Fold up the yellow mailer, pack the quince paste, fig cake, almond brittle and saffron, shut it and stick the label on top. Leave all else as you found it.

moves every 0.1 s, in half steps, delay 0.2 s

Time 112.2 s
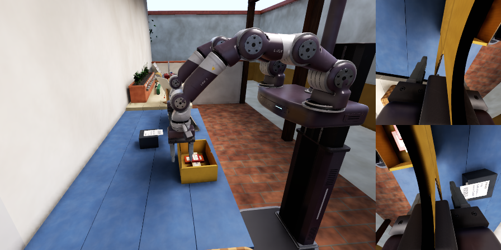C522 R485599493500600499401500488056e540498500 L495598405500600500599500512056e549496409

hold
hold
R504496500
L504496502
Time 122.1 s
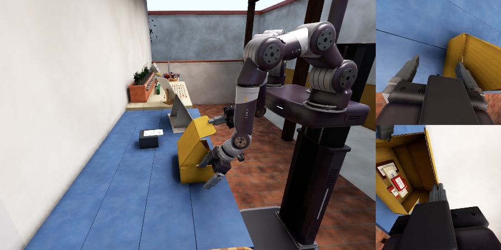C522 R525583456402519490481402498002e575498452 L516619406447583517489473596094e556503399

R502504496499498506500
hold
R499498497
R501500498500498500509
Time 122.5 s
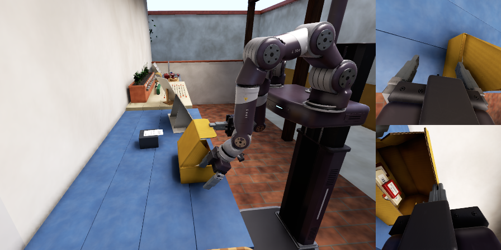C522 R525586456401500489500400500002e576518448 L516620407447583517489473596094e556503399

R504504500
R506516501
R506532501499500497500
R504546500499500493500
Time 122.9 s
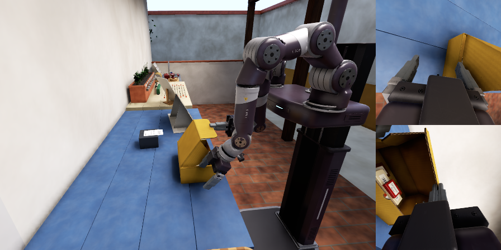C522 R526586456401500489500400500003e576519448 L516620406447583517489473596094e557503399

R504552500500500491509
R503554499501500489509
R498554499500498487509
R496540498500498488509
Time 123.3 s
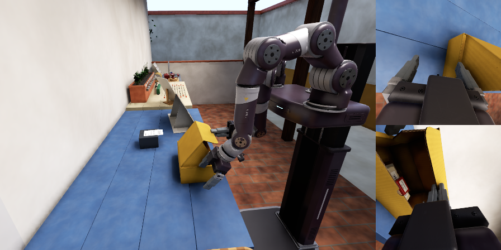C522 R528596456401503490497400499007e578526447 L516619406447583517489473596094e557503399

R498520499499498493509
R498506499
hold
R498500499500500500500
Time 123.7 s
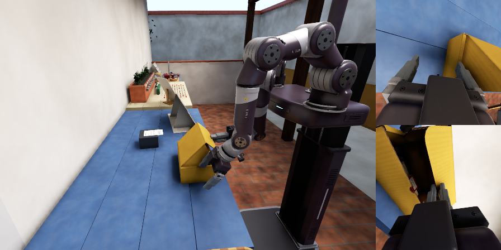C522 R528602456401508489492400499010e578530448 L516620406447583517489473596094e557503399

hold
hold
R494510499503500479514
R492522498505500457500
R492524498505500446500
